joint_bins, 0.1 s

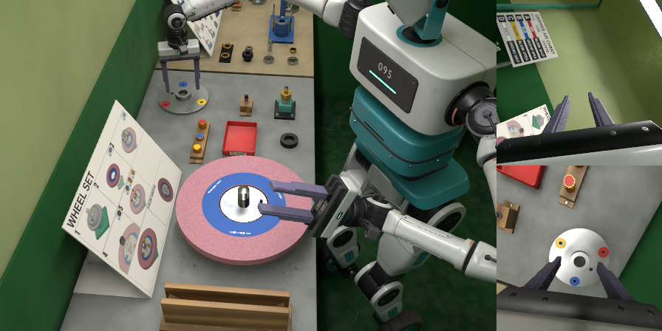R joints 99 72 -122 62 -76 71 -85, 438 -612 56, 0 0 -100, 95 -30 0, 89. L joints 49 61 -76 127 -64 -58 17, 549 183 362, 87 -23 43, -45 -4 89, 45. Torso joints 374. Base. Camera 881 729 1102, -32 -62 -71, -89 46 1

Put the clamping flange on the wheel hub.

123 126 128 126 130 124 127 176 128 128 128 128 128 128 128 90 128 128 128 128
